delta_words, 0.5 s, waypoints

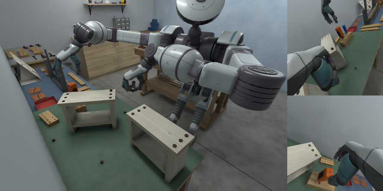R -437 351 803, -9 100 2, -84 -6 -54, 70, tips 21 13 153, 30 103 155, 6 103 155. L -62 434 736, -1 100 0, 98 1 19, 2, tips 24 -41 133, 27 -72 135, 9 -55 81. Base. Camera 646, 0 53 85, 100 0 0

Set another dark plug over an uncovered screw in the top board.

R right 0 open 1t500500500i500500500m500500500 L left 61 up 83 near 24 cw 2 close 2t500497499i501503499m500501501 B500500500
